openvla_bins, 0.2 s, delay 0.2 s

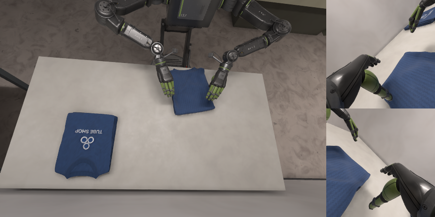R 31 -123 900, 6 63 77, 39 70 -60, 96, tips 15 -13 123, 21 102 126, 4 106 126, -13 107 121, -27 101 104. L 277 -103 917, -25 62 75, 31 -68 67, 96, tips 15 12 123, 21 -106 124, 4 -107 125, -12 -107 122, -27 -101 104. Base. Camera 1740, 10 -31 -95

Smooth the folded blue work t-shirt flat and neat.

131 129 127 128 129 140 255 128 128 128 128 128 128 128 128 128 128 128 128 128 128 128 125 125 127 132 124 116 255 128 128 128 128 128 128 128 128 128 128 128 128 128 128 128 128 128 128
